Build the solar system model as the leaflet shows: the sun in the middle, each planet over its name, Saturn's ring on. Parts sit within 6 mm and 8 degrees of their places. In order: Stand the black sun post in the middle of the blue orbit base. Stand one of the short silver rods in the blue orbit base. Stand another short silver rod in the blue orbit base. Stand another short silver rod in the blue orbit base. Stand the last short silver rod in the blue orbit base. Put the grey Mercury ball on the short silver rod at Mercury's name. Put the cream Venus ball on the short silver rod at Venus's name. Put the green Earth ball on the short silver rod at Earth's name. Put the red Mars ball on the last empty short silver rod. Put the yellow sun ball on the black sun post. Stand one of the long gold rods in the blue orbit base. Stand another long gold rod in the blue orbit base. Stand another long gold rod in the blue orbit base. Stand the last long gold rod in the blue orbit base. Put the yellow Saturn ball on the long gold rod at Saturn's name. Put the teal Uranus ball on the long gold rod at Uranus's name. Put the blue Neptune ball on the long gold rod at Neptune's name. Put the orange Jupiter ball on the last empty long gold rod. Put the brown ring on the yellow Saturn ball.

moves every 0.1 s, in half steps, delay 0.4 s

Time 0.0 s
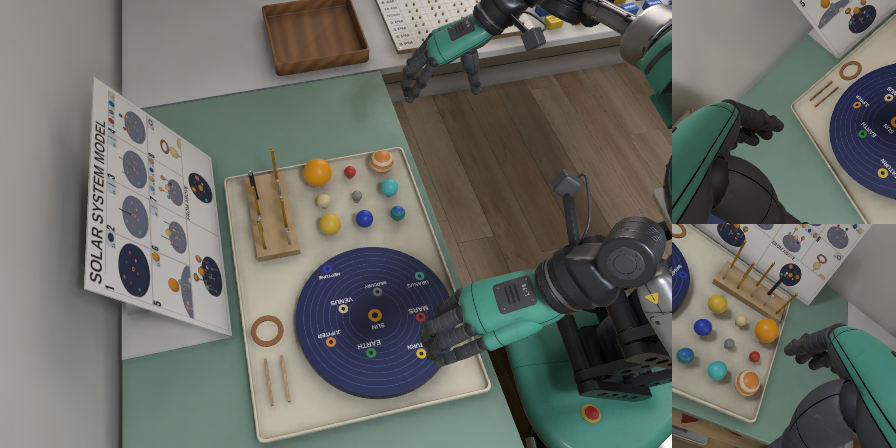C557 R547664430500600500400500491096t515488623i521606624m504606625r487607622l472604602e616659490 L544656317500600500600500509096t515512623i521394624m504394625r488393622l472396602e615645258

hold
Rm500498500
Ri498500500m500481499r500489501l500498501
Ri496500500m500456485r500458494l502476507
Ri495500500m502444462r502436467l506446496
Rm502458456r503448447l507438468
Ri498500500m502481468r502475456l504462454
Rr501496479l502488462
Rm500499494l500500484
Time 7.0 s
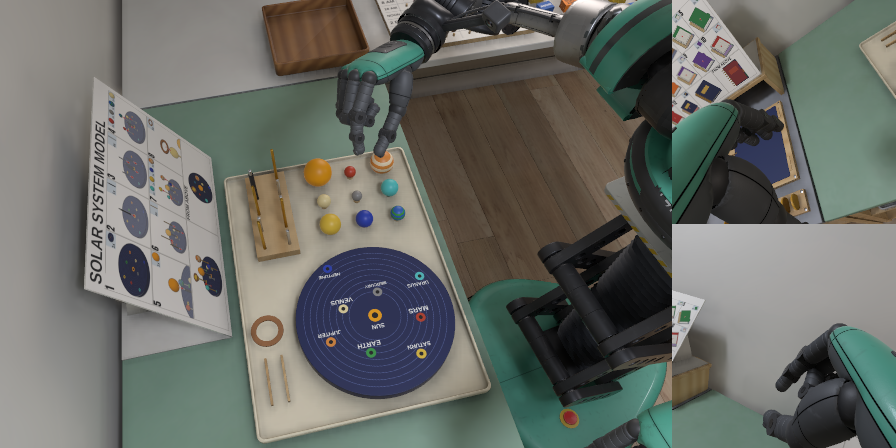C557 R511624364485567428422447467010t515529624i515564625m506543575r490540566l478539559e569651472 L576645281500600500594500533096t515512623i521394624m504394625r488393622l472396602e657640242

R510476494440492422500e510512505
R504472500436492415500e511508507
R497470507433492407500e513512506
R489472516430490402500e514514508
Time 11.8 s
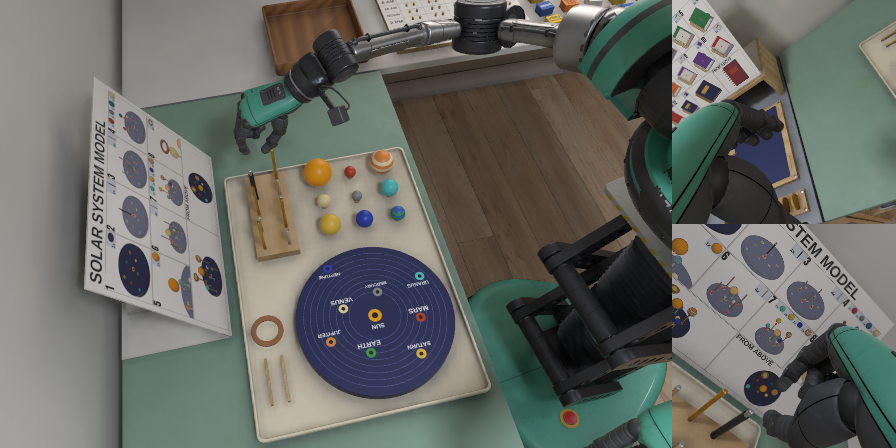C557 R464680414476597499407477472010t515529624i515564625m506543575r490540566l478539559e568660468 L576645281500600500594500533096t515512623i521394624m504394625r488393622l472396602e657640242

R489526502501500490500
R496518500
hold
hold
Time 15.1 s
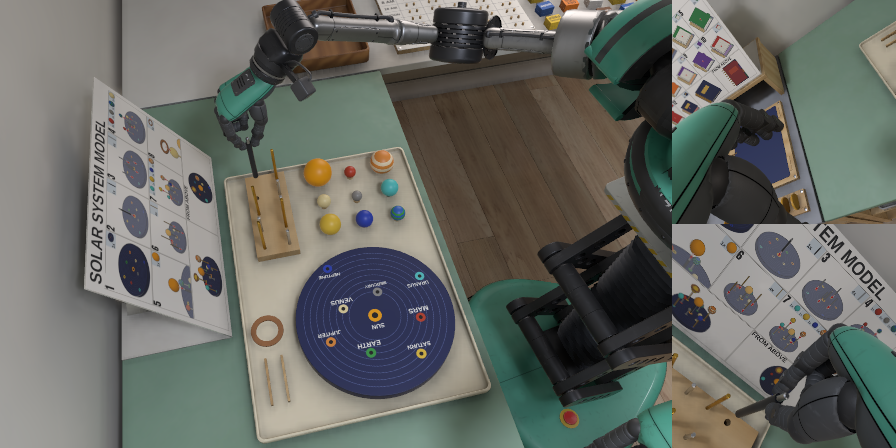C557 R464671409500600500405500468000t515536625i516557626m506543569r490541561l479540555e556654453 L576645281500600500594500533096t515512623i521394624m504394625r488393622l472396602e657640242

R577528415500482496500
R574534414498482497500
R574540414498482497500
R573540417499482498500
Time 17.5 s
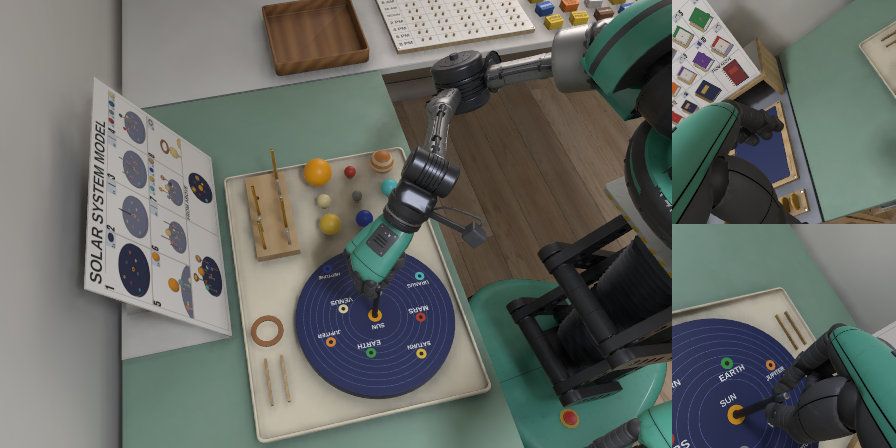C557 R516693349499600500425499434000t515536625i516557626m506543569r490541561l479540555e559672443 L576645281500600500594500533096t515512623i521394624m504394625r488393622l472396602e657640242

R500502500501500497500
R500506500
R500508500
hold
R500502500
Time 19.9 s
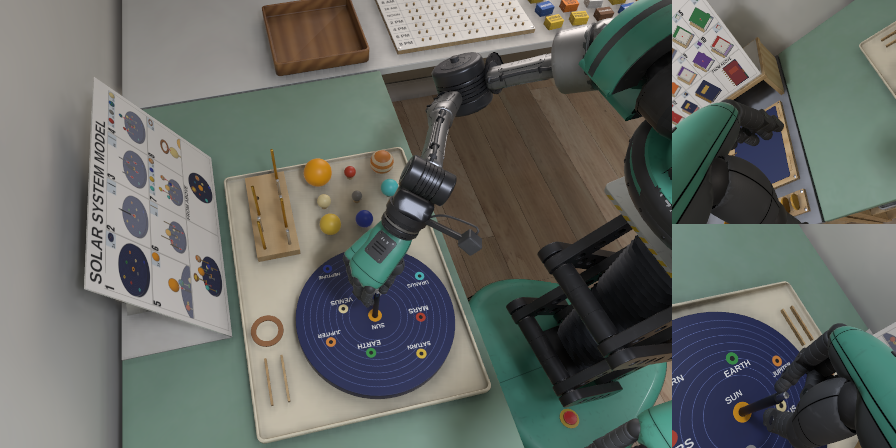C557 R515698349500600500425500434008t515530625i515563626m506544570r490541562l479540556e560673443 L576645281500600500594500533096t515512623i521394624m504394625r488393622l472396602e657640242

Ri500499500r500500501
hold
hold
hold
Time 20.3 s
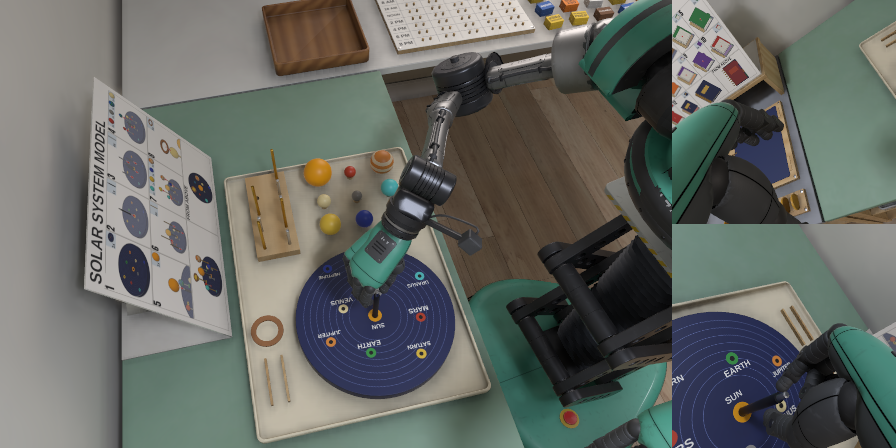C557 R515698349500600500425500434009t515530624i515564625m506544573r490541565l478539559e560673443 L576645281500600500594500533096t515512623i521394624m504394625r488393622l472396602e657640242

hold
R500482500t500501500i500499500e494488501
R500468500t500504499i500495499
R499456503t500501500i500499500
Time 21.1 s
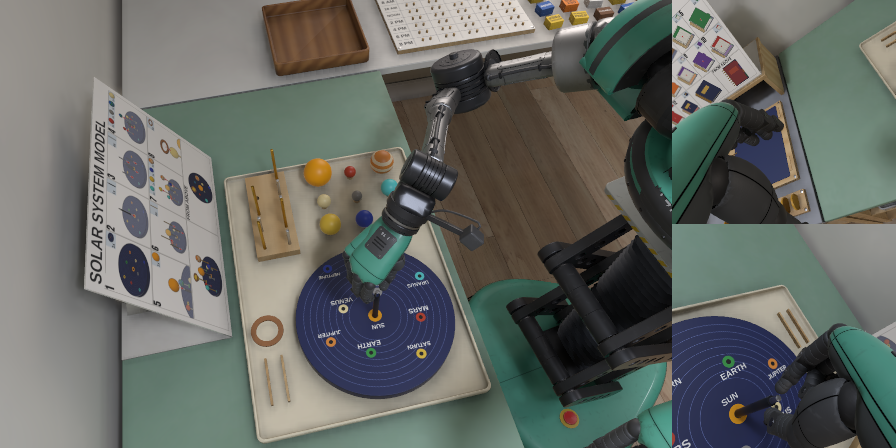C557 R515694349500600500425500434005t515532624i516560625m506544574r490541566l478539559e559671443 L576645281500600500594500533096t515512623i521394624m504394625r488393622l472396602e657640242

R447488582500494500500t500499500
R436488594500492500500
R433490598500490500500
R433494600500490500500
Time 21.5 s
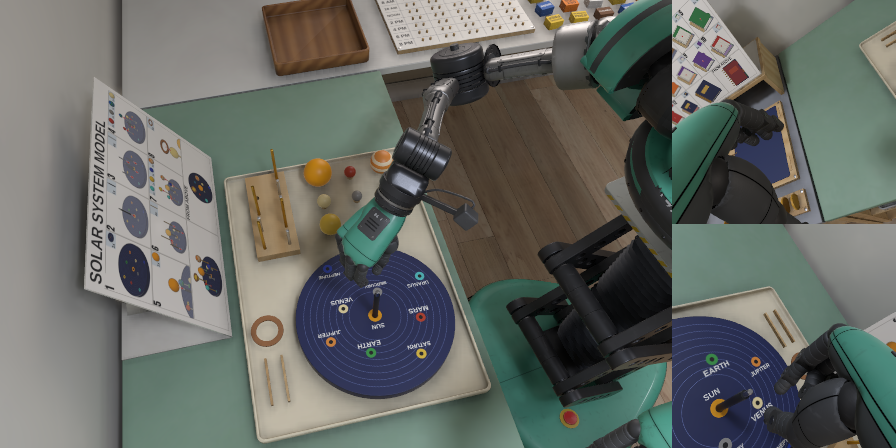C557 R512688354500600500426500433006t515532624i516561626m506544574r490541566l478539559e558669445 L576645280500600500594500533096t515512623i521394624m504394625r488393622l472396602e657640242

R434496599500490500500
R433498600500490500500
R433500600500490500500
R433508600500490500500
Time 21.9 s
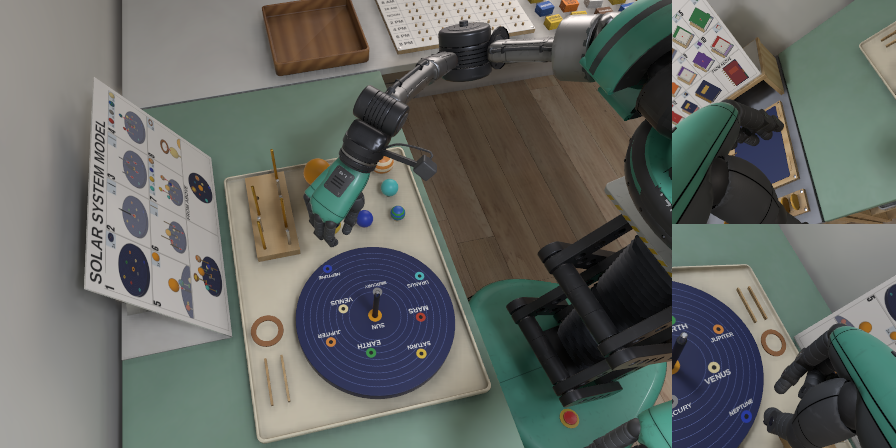C557 R499686373500600500430500429007t515531624i516562626m506544574r490541566l478539559e561665455 L576645281500600500594500533096t515512623i521394624m504394625r488393622l472396602e657640242

R433512598501492502500
R437524593501492502500
R442536585501492502500
R457552567500494500500
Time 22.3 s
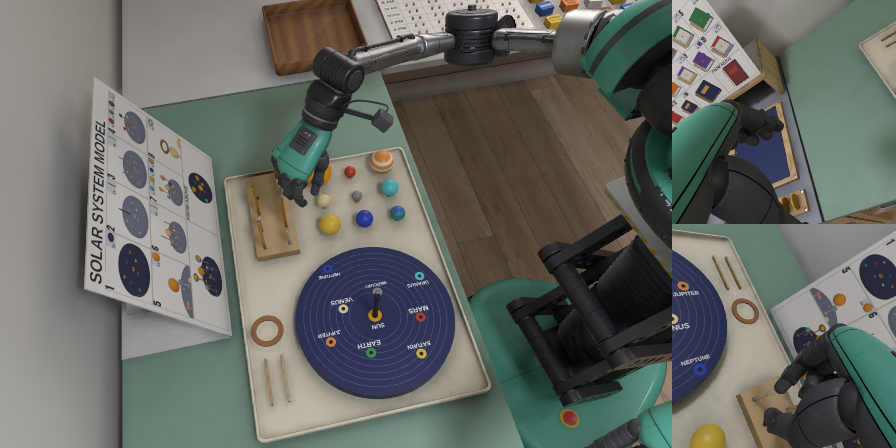C557 R486686393501600500435500424007t515531624i516562626m506544574r490541566l478539559e564661461 L576645281500600500594500533096t515512623i521394624m504394625r488393622l472396602e657640242

R470558547
R484552524501498502500e498506497
R493540511
R499520503
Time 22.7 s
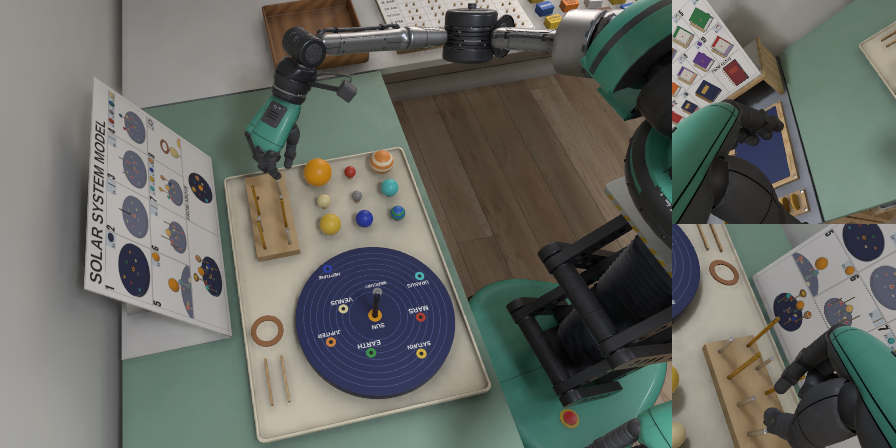C557 R474691412500600500439500421007t515531624i516562626m506544574r490541566l478539559e563660461 L576645281500600500594500533096t515512623i521394624m504394625r488393622l472396602e657640242

hold
hold
hold
R500500500
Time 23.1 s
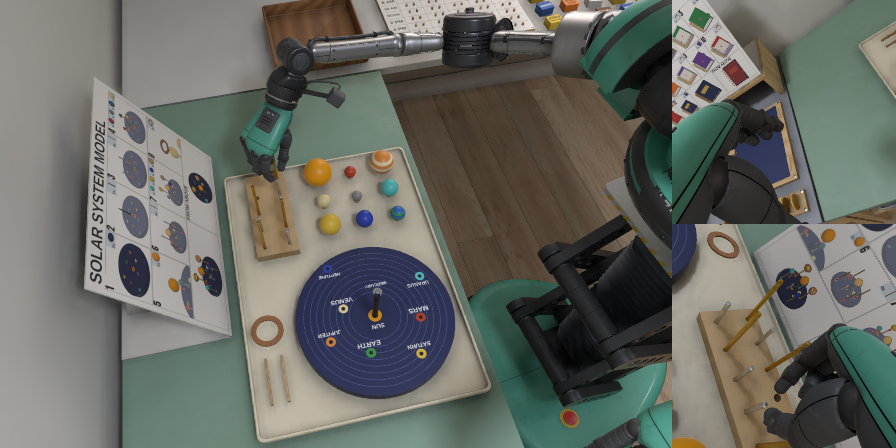C557 R471701417500600500440500420007t515531624i516562626m506544574r490541566l478539559e563661460 L576645281500600500594500533096t515512623i521394624m504394625r488393622l472396602e657640242

R498508501
R498520501
R497530499
R500532500
R500524500
R500512500
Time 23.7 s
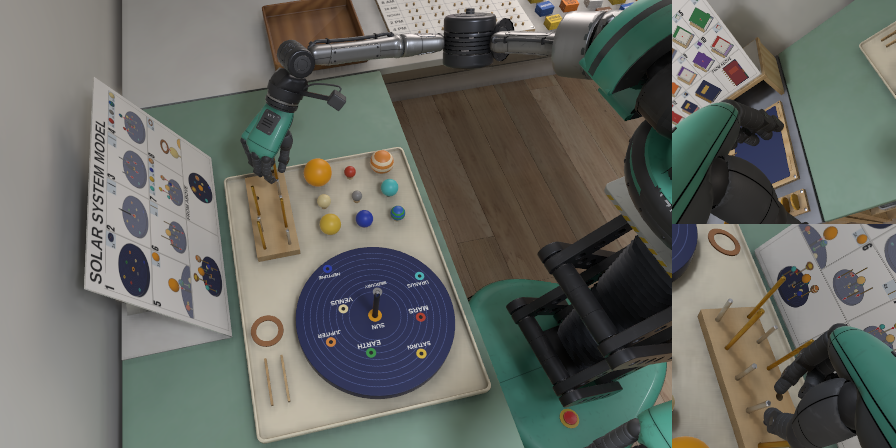C557 R471702417500600500440500420007t515531624i516562626m506544574r490541566l478539559e563662460 L576645281500600500594500533096t515512623i521394624m504394625r488393622l472396602e657640242

hold
hold
Rt500505500i500494500
hold
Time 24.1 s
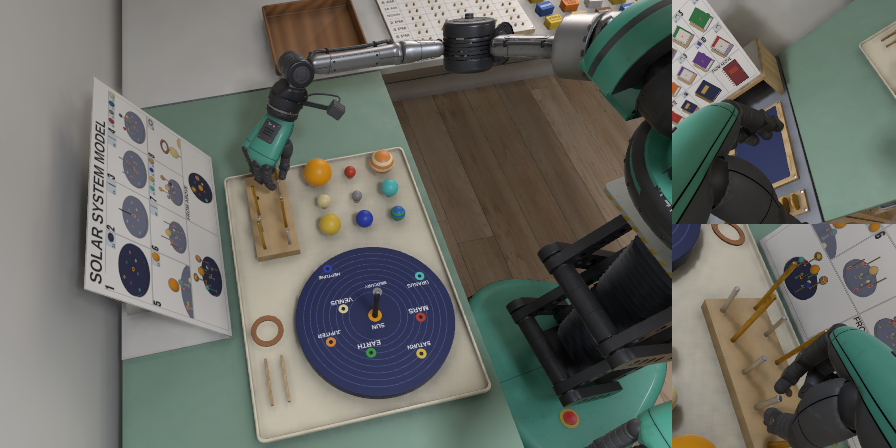C557 R471708417500600500440500420007t515531624i516562626m506544574r490541566l478539559e564664459 L576645281500600500594500533096t515512623i521394624m504394625r488393622l472396602e657640242

Ri501493499
Rt500504500i501493499
Rt500504500
Rt500501499i500498499
Rt500503499i500497499m500500499r500500499l501500499
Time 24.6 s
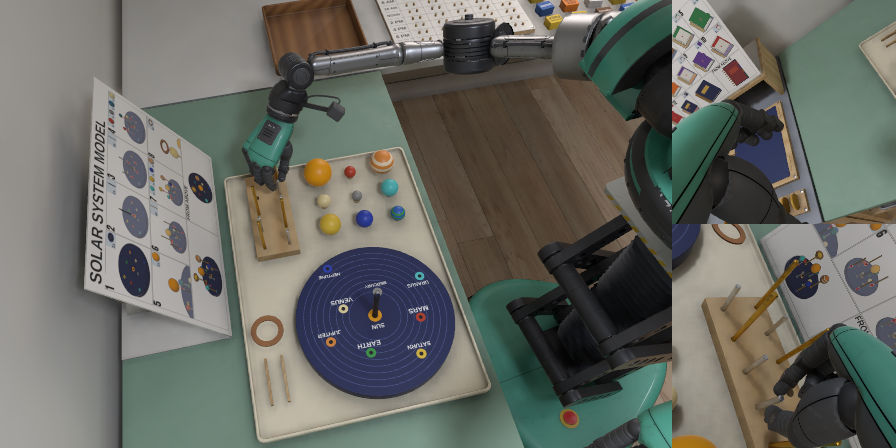C557 R471708417500600500440500420001t515535624i516558626m506544574r490541566l478539559e564664459 L576645281500600500594500533096t515512623i521394624m504394625r488393622l472396602e657640242

Rm500500497r500500498l501500498
Rt501505499i501496499r500500497
Rm500500497l500500498
hold
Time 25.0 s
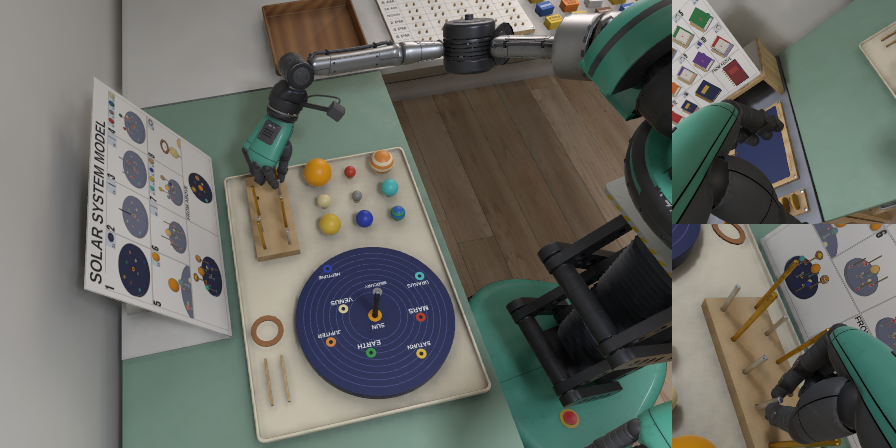C557 R471708417500600500440500420000t515536625i516554626m506544574r490541566l478539559e564664459 L576645281500600500594500533096t515512623i521394624m504394625r488393622l472396602e657640242

hold
R500486500
R500472500
R500458500
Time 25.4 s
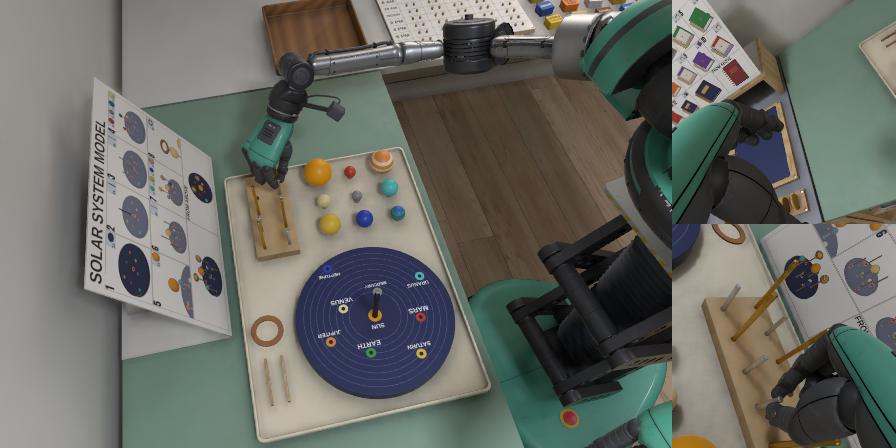C557 R471708417500600500440500420000t515537624i517554626m506544571r490541563l479539557e564664459 L576645281500600500594500533096t515512623i521394624m504394625r488393622l472396602e657640242

R502456499
R503448498
R507444493
R520444478500504500500
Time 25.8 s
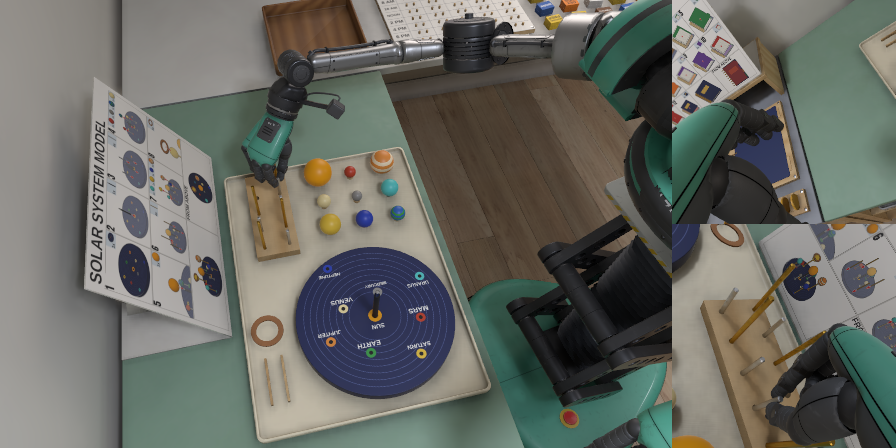C557 R471706417500600500440500420000t515537624i517554626m506544570r490541563l479539556e563663459 L576645281500600500594500533096t515512623i521394624m504394625r488393622l472396602e657640242

R534452460499506498500
R550466441499508498500
R563480426500510500500
R571494416500512500500
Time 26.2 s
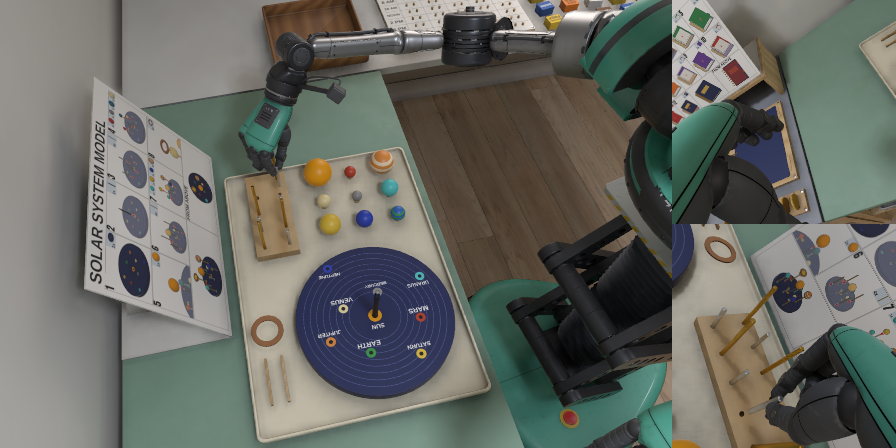C557 R471696416500600500440500420000t515537624i517554626m506544570r490541563l479539556e563661460 L576645281500600500594500533096t515512623i521394624m504394625r488393622l472396602e657640242

R573504413500512500500e513504513
R575510412500514500500
R574514414500514500500
R573518413497514499500
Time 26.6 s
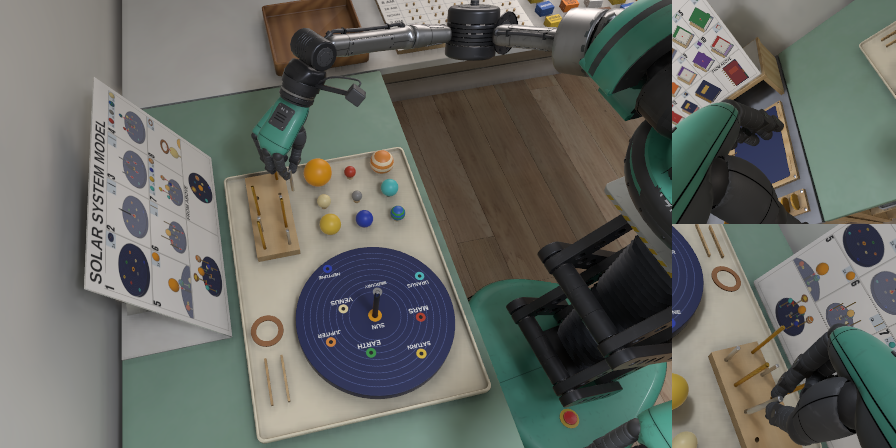C557 R480689405500600500436500423000t515537624i517554626m506544570r490541563l479539556e565660464 L576645281500600500594500533096t515512623i521394624m504394625r488393622l472396602e657640242

R571522414497514499500
R571524414499512498500
R569522418500510500500
R563524426500508500500
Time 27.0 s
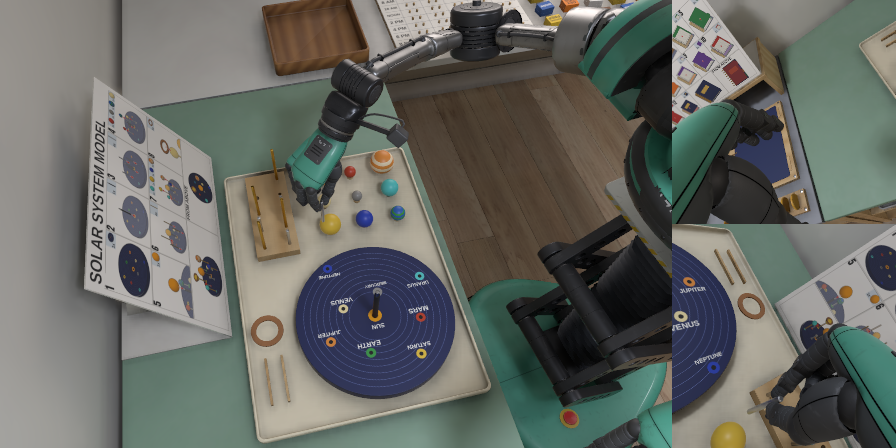C557 R494690388499600501429500430000t515537624i517554626m506544570r490541563l479539556e567662465 L576645281500600500594500533096t515512623i521394624m504394625r488393622l472396602e657640242

R552522440500508500500
R538520458
R524518474
R512512488
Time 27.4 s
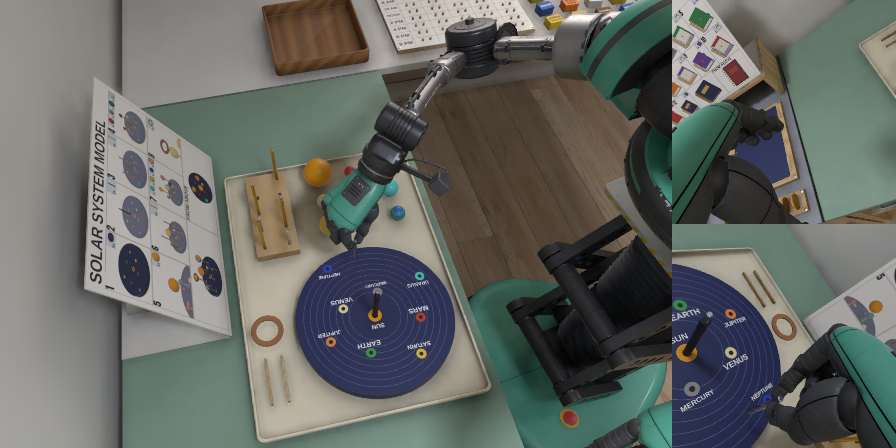C557 R508695370499600500423499436000t515537624i517554626m506544570r490541563l479539556e566668459 L576645281500600500594500533096t515512623i521394624m504394625r488393622l472396602e657640242

R504504495500500500500
R500500500
hold
hold
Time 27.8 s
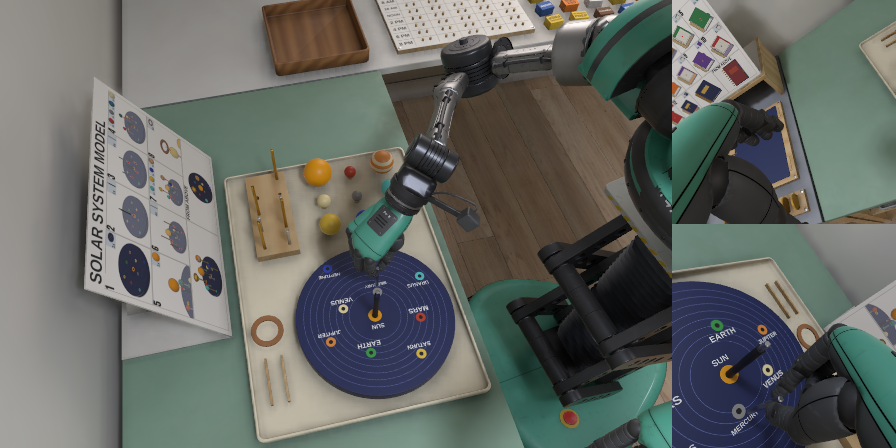C557 R516699361499600500421499439000t515537624i517554626m506544570r490541563l479539556e565672454 L576645281500600500595500533096t515512623i521394624m504394625r488393622l472396602e657640242

R499510503497500502500
R499518503496500505500
R501518502
R500510500498500501500
R500506500
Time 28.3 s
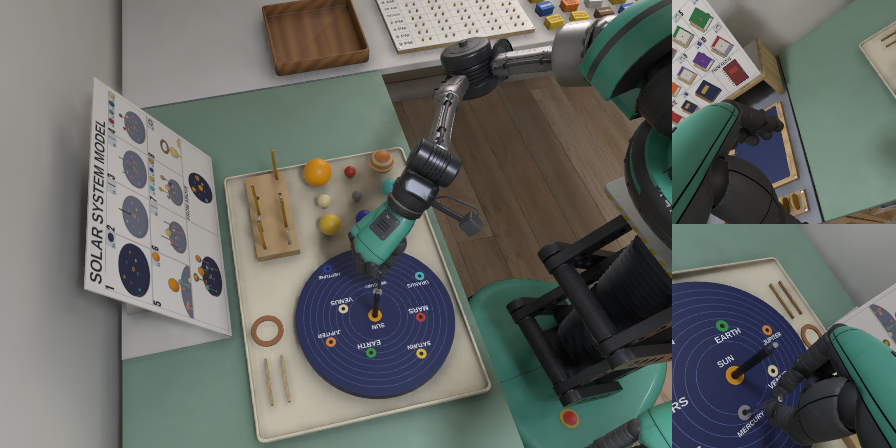C557 R517700360499600500421499439000t515537624i517554626m506544570r490541563l479539556e565673453 L576645281500600500594500533096t515512623i521394624m504394625r488393622l472396602e657640242

R500506500
hold
hold
hold
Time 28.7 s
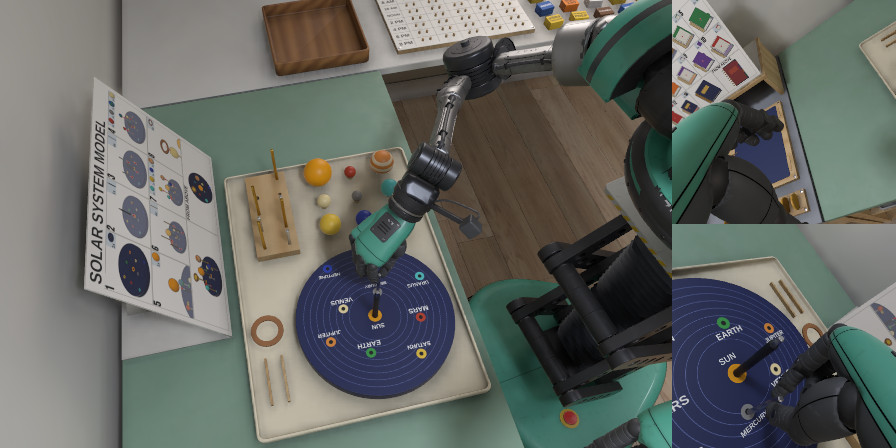C557 R517703360497600498421496439000t515537624i517554626m506544570r490541563l479539556e566674455 L576645281500600500594500533096t515512623i521394624m504394625r488393622l472396602e657640242

R500506500
R501510502
R501514502499500498500
R500512500t501503499i500497499
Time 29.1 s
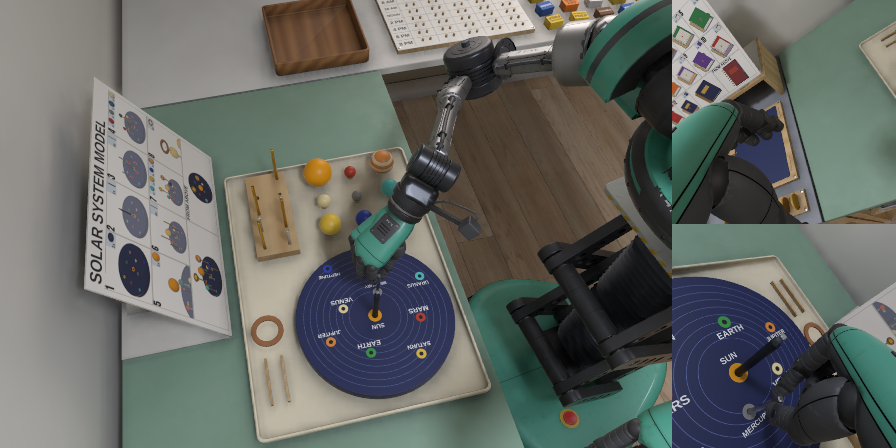C557 R517704360497600498421496439000t515537624i517554626m506544570r490541563l479539556e567674455 L576645281500600500594500533096t515512623i521394624m504394625r488393622l472396602e657640242

R500508500t500501500i500499500
Rt500499500i500501500
Rt500498500i500501500
Rt500498500i500502500
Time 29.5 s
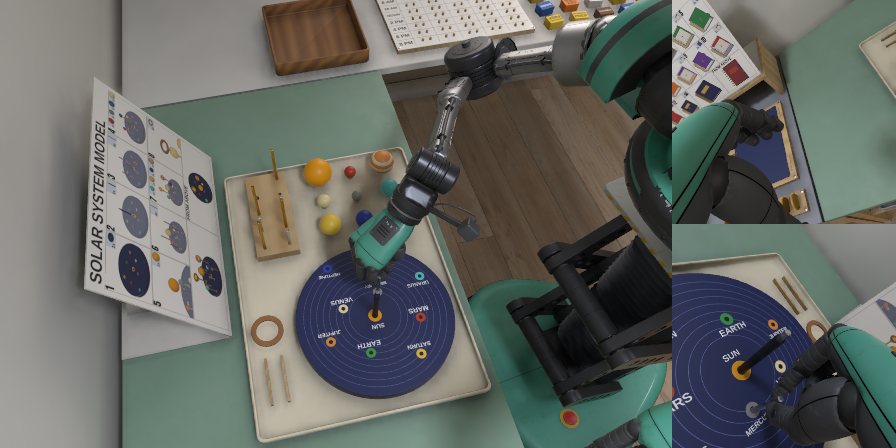C557 R517706360498600497421497439000t515537624i517554626m506544570r490541563l479539556e567674455 L576645281500600500594500533096t515512623i521394624m504394625r488393622l472396602e657640242

Rt500497500i500503500
Rt500496500i499506500m500500501r500500501l500500501
Rt500498500m500500502r500500502l500500502
hold
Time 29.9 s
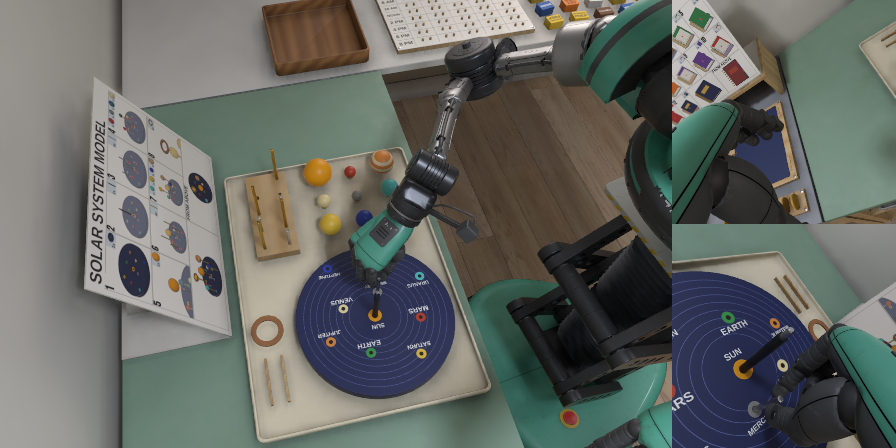C557 R517707360498600497421497439000t515535624i516555626m506544570r490541563l479539556e568675455 L576645281500600500594500533096t515512623i521394624m504394625r488393622l472396602e657640242

Rm500500502r500500502l500500502
Rm500500502
Rr500500501
hold
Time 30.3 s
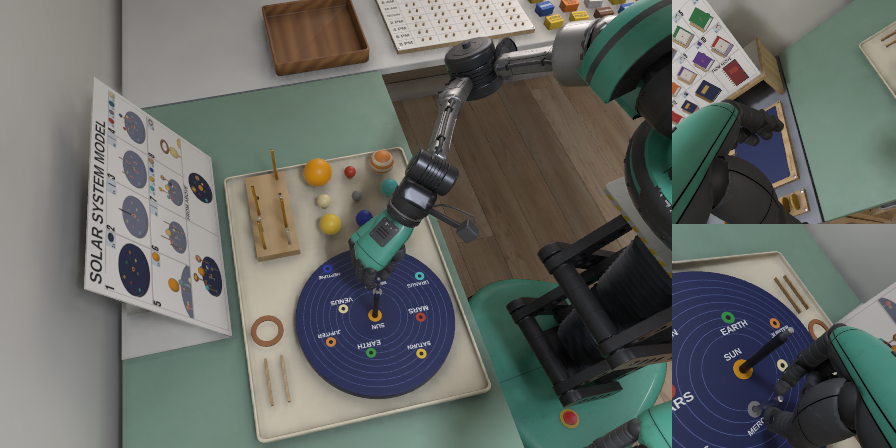C557 R517706360498600497421497439006t515532624i516561626m506544571r490540564l479539558e568675455 L576645281500600500594500533096t515512623i521394624m504394625r488393622l472396602e657640242

Rm500500501
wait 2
R500484500t500499500
R498468501
R493460504
R485462509
R466462521502498499500
R446460534502496499500
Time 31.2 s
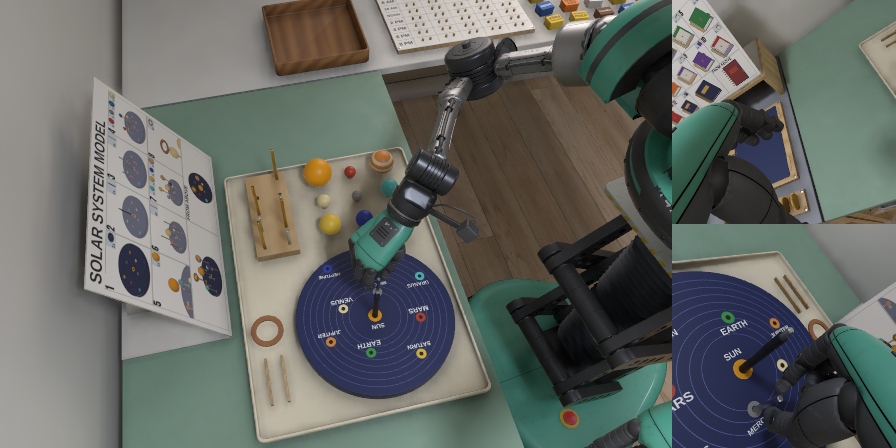C557 R517706360498600497421497439006t515532625i516562626m507544574r490540565l478539559e567675455 L576645281500600500594500533096t515512623i521394624m504394625r488393622l472396602e657640242

R425458546502496499500e486466511
R413458554502494499500
R405458559500492500500
R403460560500492500500
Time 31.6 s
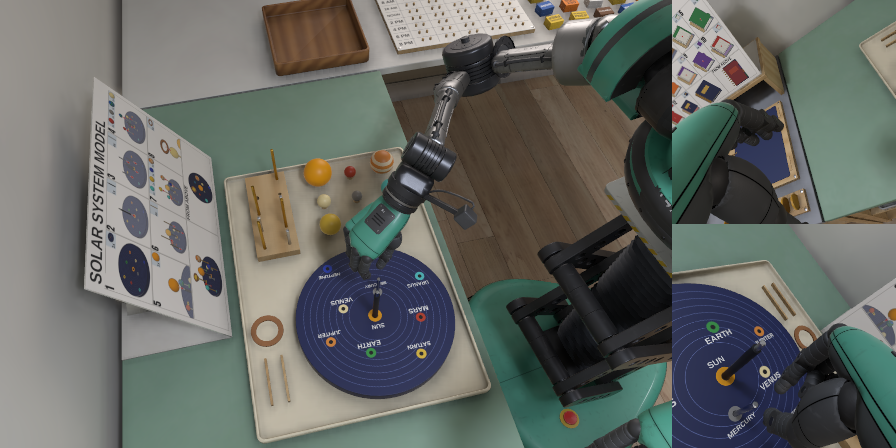C557 R514698362498600498421497439007t515531625i516562626m507544574r490540565l478539559e565672455 L576645281500600500594500533096t515512623i521394624m504394625r488393622l472396602e657640242

R401466561502492499500
R401472561502492499500
R403486560503492501500
R406500558503492501500
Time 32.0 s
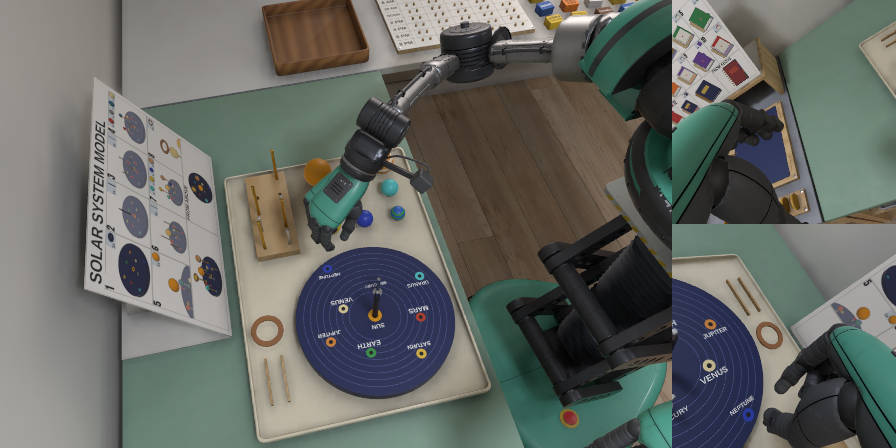C557 R497690373499600499424498435007t515531625i516562626m507544574r490540565l478539559e562665456 L576645281500600500594500533096t515512623i521394624m504394625r488393622l472396602e657640242

R420522549503494501500
R439542538501496502500
R459562525501496502500
R476570517
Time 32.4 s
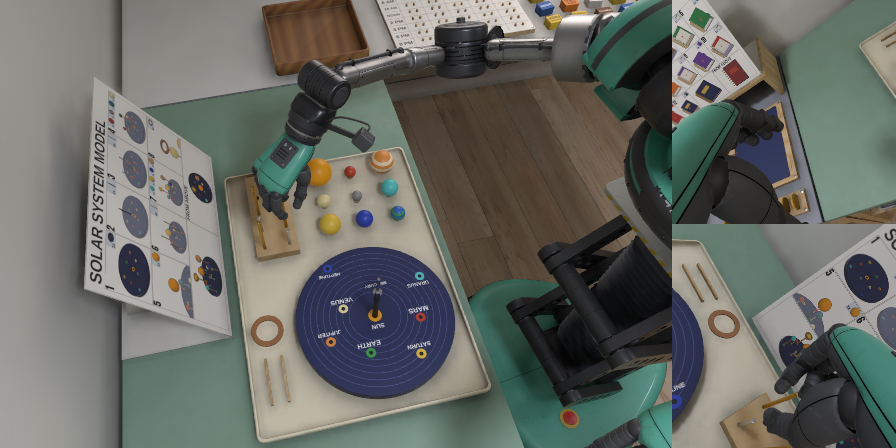C557 R478684385500600499428500431007t515531625i516562626m507544574r490540565l478539559e558661452 L576645281500600500594500533096t515512623i521394624m504394625r488393622l472396602e657640242

R488562507
R497544502
R500522500
hold
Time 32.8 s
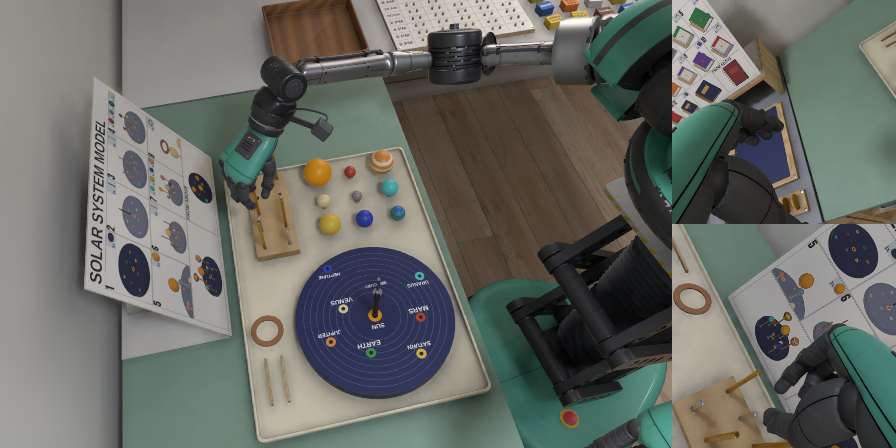C557 R465692393501600500430501428007t515531625i516562626m507544574r490540565l478539559e554660446 L576645281500600500594500533096t515512623i521394624m504394625r488393622l472396602e657640242

hold
hold
R500514500
R500528500
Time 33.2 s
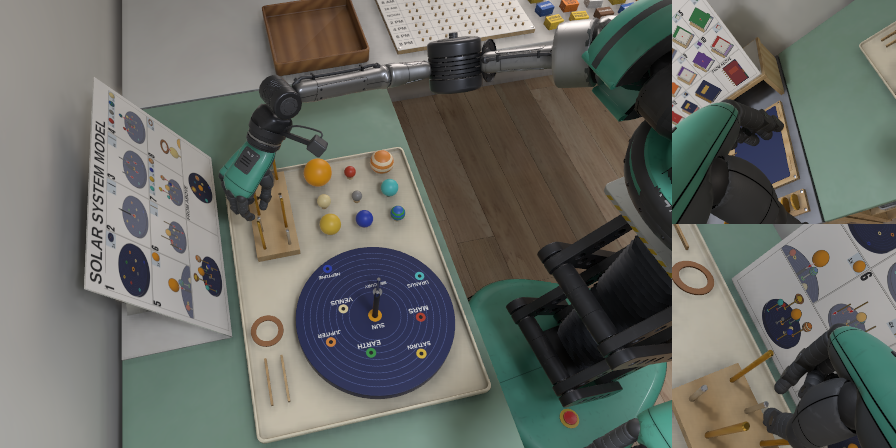C557 R463701394500600500431501428007t515531625i516562626m507544574r490540565l478539559e555663444 L576645281500600500594500533096t515512623i521394624m504394625r488393622l472396602e657640242

R500536500
R500530500
R500520500
hold
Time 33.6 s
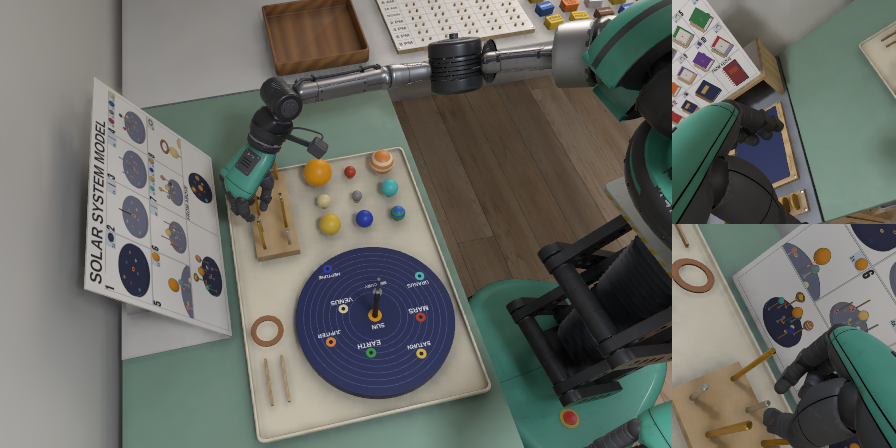C557 R463703395500600501431501428007t515531625i516562626m507544574r490540565l478539559e555663444 L576645281500600500594500533096t515512623i521394624m504394625r488393622l472396602e657640242

hold
Rt500504500i501495500
Rt500506500i501493500
Ri501493500
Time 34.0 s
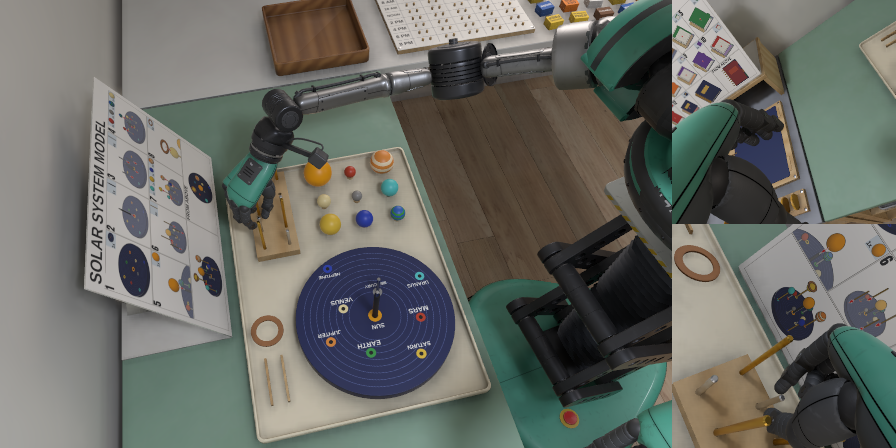C557 R463709395500600501431501428007t515531625i516562626m507544574r490540565l478539559e556665444 L576645281500600500594500533096t515512623i521394624m504394625r488393622l472396602e657640242

Rt500505500i501493499
Rt500505500
Rt500503499i500495499
Rt500504498i500495498m500500498r500500499l501500499
Rm500500497r500500498l501500498
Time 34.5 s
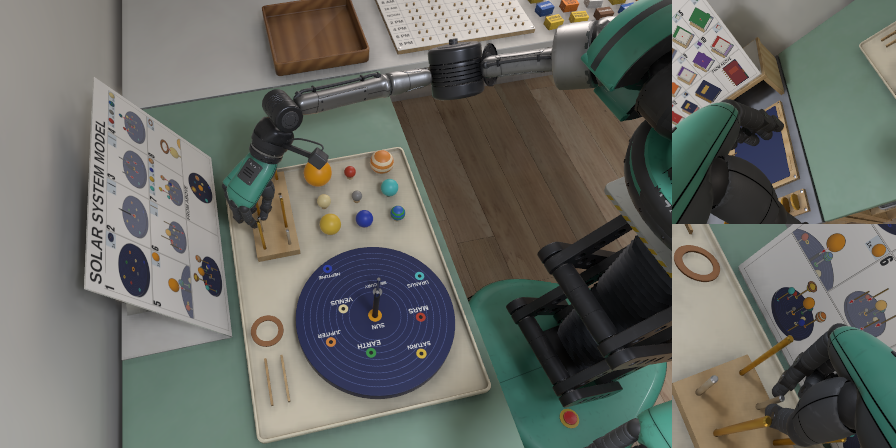C557 R463709394500600501431501428000t515536625i516556626m507544574r490540565l478539559e556665444 L576645281500600500594500533096t515512623i521394624m504394625r488393622l472396602e657640242

Rm500500497r500500497
Ri501497499m500500497l500500498
R500492500
R500478500
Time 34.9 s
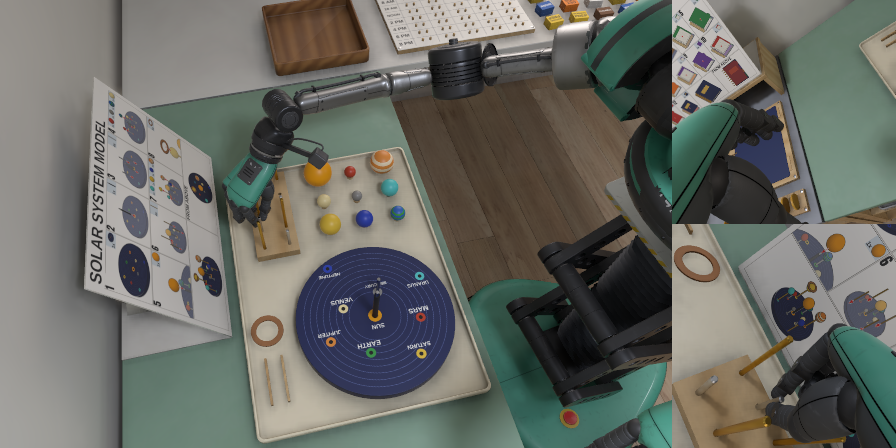C557 R463708394500600501431501428000t515537625i516554626m507544574r490540565l479539559e556665444 L576645281500600500594500533096t515512623i521394624m504394625r488393622l472396602e657640242

R500466500
R501460502
R501454502
R502442499e493474507
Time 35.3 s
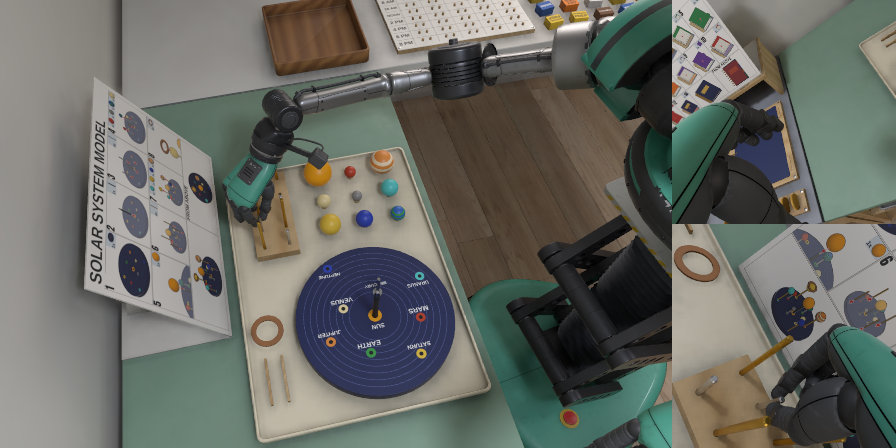C557 R463708394500600501431501428000t515537624i517554626m507544570r491540563l479539557e556665444 L576645281500600500594500533096t515512623i521394624m504394625r488393622l472396602e657640242

R507430493
R516416483
R528414469
R539420457
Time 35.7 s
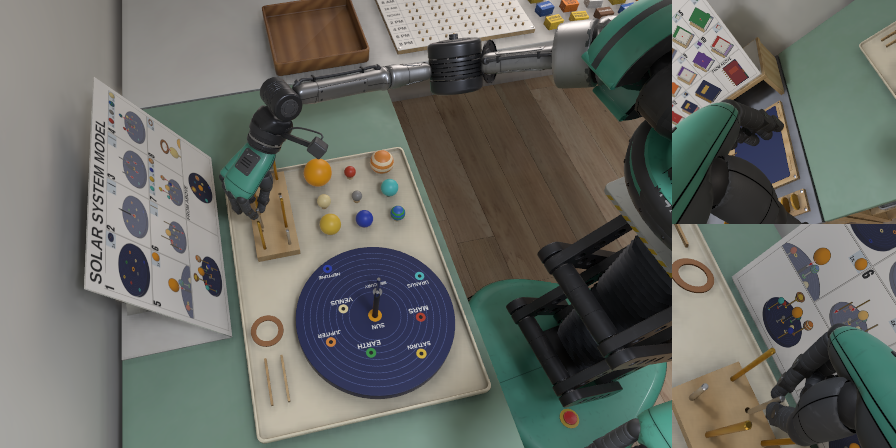C557 R463701395500600500431500428000t515537624i517554626m507544570r491540562l479539556e555663444 L576645281500600500594500533096t515512623i521394624m504394625r488393622l472396602e657640242

R554440443500502500500
R566462431
R574486422500502500500
R576504418
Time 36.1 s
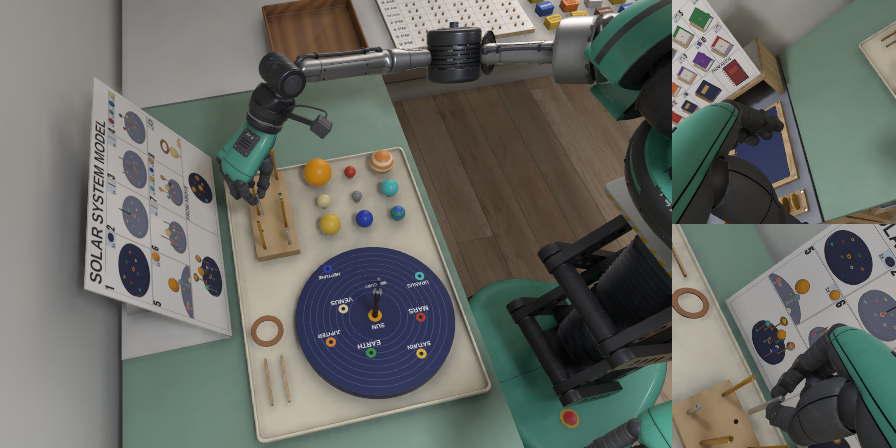C557 R466685391500600500431500428000t515537624i517554626m507544570r491540562l479539556e554658446 L576645281500600500594500533096t515512623i521394624m504394625r488393622l472396602e657640242

R576524418501500502500
R573538420e506524491
R567550426498502501500
R564560432
